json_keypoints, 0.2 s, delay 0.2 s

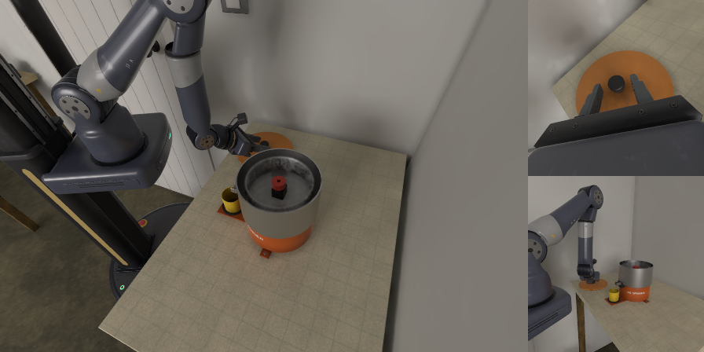R 473 70 40, 71 40 -58, 50 -87 1, 52. Camera 493 -596 621, -2 67 -74, 100 -4 -6
{"arm": {"points": [387.9, 21.8, 109.4, 455.2, 100.7, 39.3, 490.9, 38.3, 40.1]}}

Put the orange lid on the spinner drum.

{"arm": {"points": [395.5, 26.8, 102.7, 475.2, 83.9, 32.7, 485.9, 65.0, 32.9]}}
